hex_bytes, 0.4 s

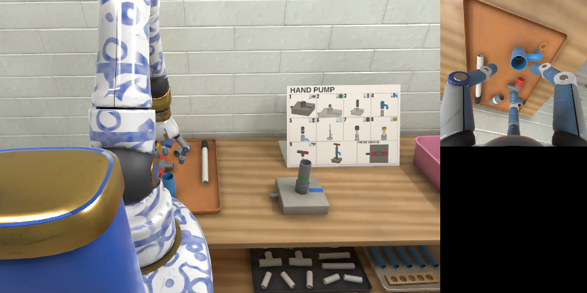R -165 535 760, 3 100 4, -98 2 18, 64, tips 0 -40 147, 34 20 147, -34 20 147. Base. Camera 1442, -1 54 84, 100 1 0

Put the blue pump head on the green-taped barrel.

84B84B8247E48657BE8C0800800800800800800800800800800800800
